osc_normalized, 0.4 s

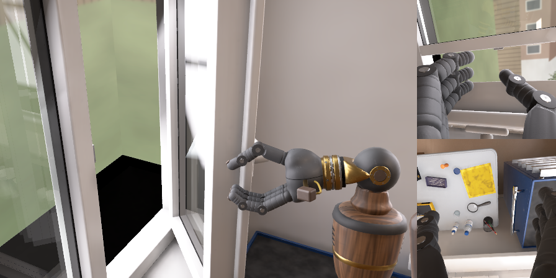R 435 -371 1299, 0 0 -100, 0 100 0, 126, tips 0 -75 145, 23 74 147, 0 74 147, -23 74 147. L 423 393 1501, -30 94 -18, 18 24 95, 34, tips 0 27 145, 23 -25 147, 0 -25 146, -23 -25 147. Camera -221 158 1931, 81 37 -46, 42 -91 2

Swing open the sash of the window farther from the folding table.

[0.000, 0.000, 0.000, 0.000, 0.000, 0.000, -1.00, 0.000, 0.000, 0.000, 0.000, 0.000, 0.000, 0.000, 0.000, 0.000, 0.000, 0.000, 0.000, -0.119, 0.517, 0.047, 0.026, -0.092, -0.445, 0.45, 0.000, 0.000, 0.000, 0.000, 0.000, 0.000, 0.000, 0.000, 0.000, 0.000, 0.000, 0.000]
